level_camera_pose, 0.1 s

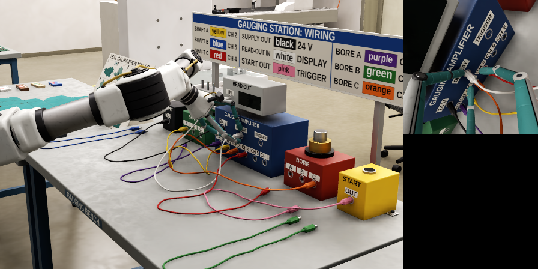R 99 495 1679, 65 66 39, -56 75 -34, 38, tips 0 -21 198, 24 13 200, -24 14 199. Base. Camera 1447, 0 28 96, 100 1 0
R525624670565566539444575466038t500500500i500500500m500500500 B500500500

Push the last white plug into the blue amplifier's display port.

R525623670565565539444576467052t500479503
